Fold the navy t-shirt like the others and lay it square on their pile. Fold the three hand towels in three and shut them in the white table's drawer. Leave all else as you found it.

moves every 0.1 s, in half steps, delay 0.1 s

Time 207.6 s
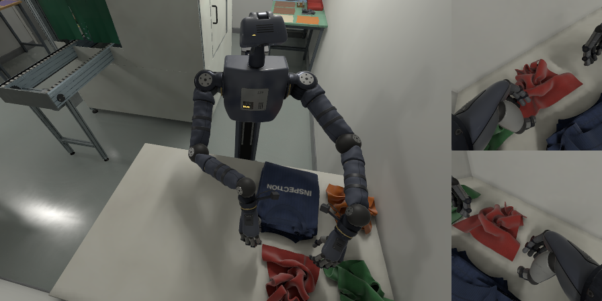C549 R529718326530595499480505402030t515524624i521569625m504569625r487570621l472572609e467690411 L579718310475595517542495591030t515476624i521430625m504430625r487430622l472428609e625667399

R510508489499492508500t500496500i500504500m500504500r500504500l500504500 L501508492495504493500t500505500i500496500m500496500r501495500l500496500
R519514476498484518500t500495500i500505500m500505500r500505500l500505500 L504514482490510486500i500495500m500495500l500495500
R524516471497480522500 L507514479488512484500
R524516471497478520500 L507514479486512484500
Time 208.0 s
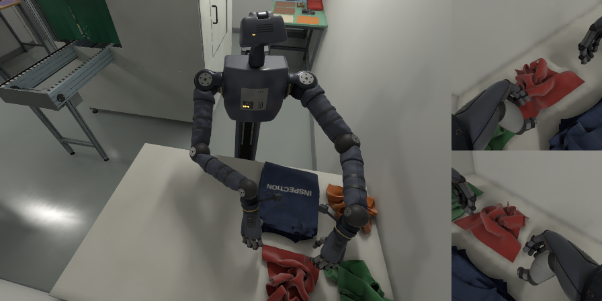C549 R530720324524597500486504401036t515521624i521573626m504573625r487573621l472575609e470687409 L580720308480597514545496589037t515479624i521427625m504427625r488427622l472425609e624667398

R524516473497480520500 L505516480486512484500
R522516473497480520500e539462479 L507516481486512484500
R524516473497480522500e540454477 L507514481486512484500
R520514474497482520500e539454479 L507514481488510484500
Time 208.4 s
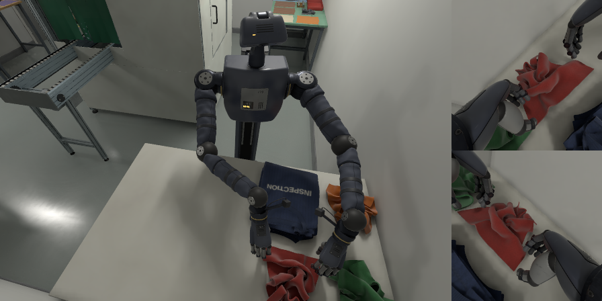C549 R535724318510600501501501400040t515520624i521574626m504574625r487575621l472577609e479680404 L581723303492600506552499585040t515481624i521425625m504425625r488425622l472423609e619667396

R512508484496488512500 L504510488493506489500
hold
hold
hold
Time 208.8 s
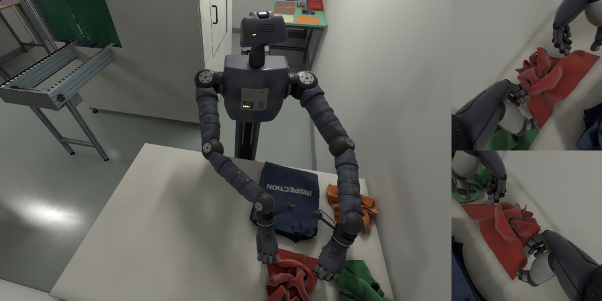C549 R537726314500600500510500401040t515520624i521574626m504574625r487575621l472577609e484674402 L583725300500600500556499583040t515481624i521425625m504425625r488425622l472423609e617666395

R502516502e500498498 L500516500
R502532500e504496499 L500532500
R500534500e506500497 L500536500
R498526500e504500499 L500528500
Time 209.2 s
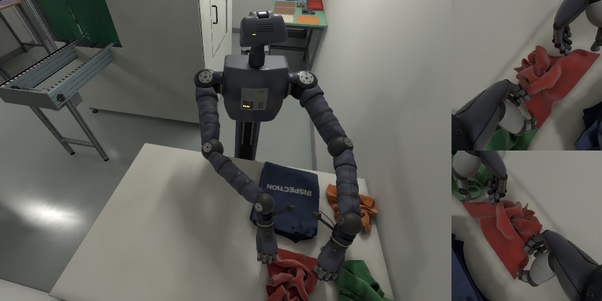C549 R537729314500600500510500400040t515520624i521574626m504574625r487575621l472577609e484674402 L583728300500600501556499583040t515481624i521425625m504425625r488425622l472423609e615668395

R500520502e502498498 L500520500
R500514500e504496499 L500514500
R500512502e503496496 L500510500
R500512502502500500500 L500508500
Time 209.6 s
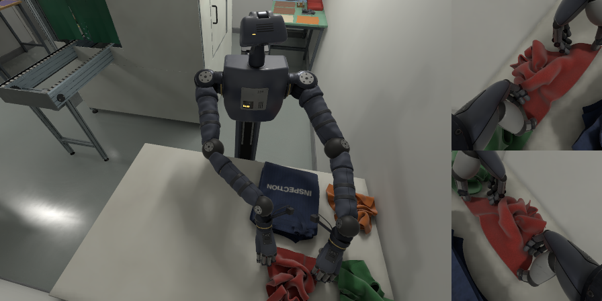C549 R537733314500600499510499401039t515520624i521574625m504574625r487575621l472577609e485673402 L583733300500600500556500583040t515481624i521425625m504425625r488425622l472423609e613669395

hold
L500504500500500500500
Lm500500501
Ri500501500m500501501
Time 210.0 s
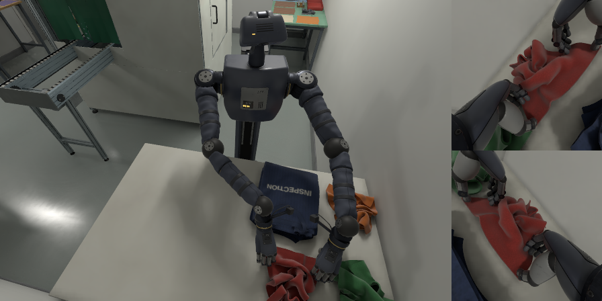C549 R537733314500600499510499401039t515520624i521574625m504574625r487575621l472577609e485673401 L583733300500600500556500583040t515481624i521426625m504425625r488425622l472423609e613670395

hold
R498510502498500500500
R498510502492500499500e480506499
hold
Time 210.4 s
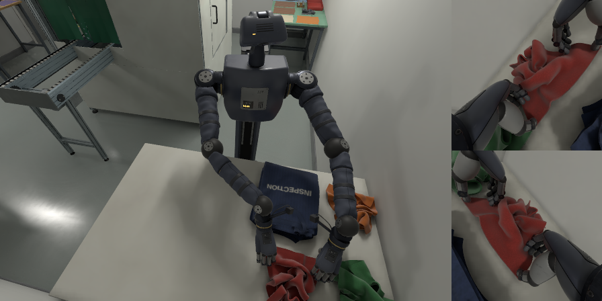C549 R537733314501600497510497401039t515519624i521574625m504574625r487575621l472577609e484673401 L583733300500600500556500583040t515481624i521426625m504426626r488425622l472423609e613670395

Rm500502501
Li500501500
hold
Rt500504500i500497501m500496500r500496500l500495500 Lt500496500i500504500m500505500r500505500l500505500
Rt500505500i500496500m500495500r500495500l500494500 Lt500495500i500505500m500506500r500506500l500506500
Ri500495500m500495500r500495500l500494500 Lt500495500m500506500r500506500l500506500
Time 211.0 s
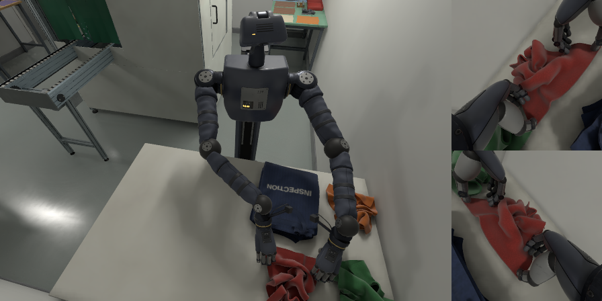C549 R537733314501600494510494401038t515520624i521574625m504573625r487574621l472576609e482673401 L583733300500600500556500583038t515480624i521427625m504427626r488426622l472424609e613670395

Rt500504500i500494500m500495500r500495500l500495500 Lt500496500i500505500m500506500r500506500l501505500
Rt500504500m500495500r500495500l500495500 Lt500496500i500505500m500506500r500506500l501505500
Rt500504500i500495500m500495500r500495500l500495500 Lt500496500i500505500m500506500r500506500l500505500
Rt500504500i500494500m500495500r500495500l500495500 Lt500495500i500505500m500505500r500506499l500505500
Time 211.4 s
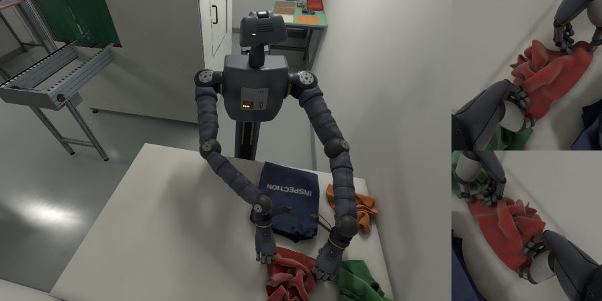C549 R537733314501600494510494401027t515525624i521568626m504567625r487567621l472568609e482673401 L583733300500600500556500583026t515474624i521433625m504435626r488435622l473432609e613670395

Rt500504500m500495500r500495500l500495500 Lt500495500i500505500m500505500r500506499l500505500
Rt500504500i500494500m500495500r500495500l500495500 Lt500495500i500505500m500505500r500506500l500505500
Rt500504500i500494500m500495500r500495500l500495500 Lt500495500i500505500m500505500l500505500
Rt500505500i500494500m500495500r500495500l501495500 Lt500495500i500505500m500505500r500505500l500505500
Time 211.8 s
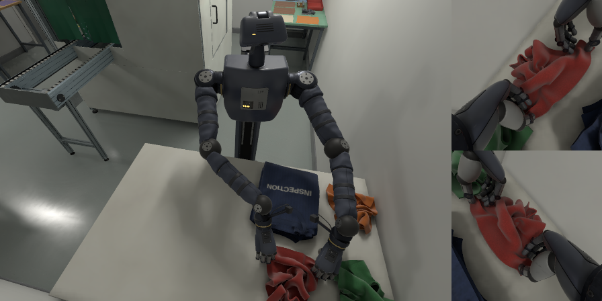C549 R537733314501600494510494401017t515530624i521563626m504561625r487561622l472562609e482673401 L583733300500600500556500583014t515469625i521439625m504441625r488442621l472438609e613670395

Rt500505500i500494500m500495500r500495500l501495500 Lt500494500i500505500m500505500r500505500l500505500
Rt500506500i500493500m500495500r500495500l500495500 Lt500494500i500505500m500506500r500505500l500505500
Rt500507499i500493499m500495500r500495500l500495500 Lt500493499i500505500m500506499r500505500l500505500
Rt500509499i500497499m500494500r500495500l500495500 Lt500492499i500506500m500507499r500505500l500505500
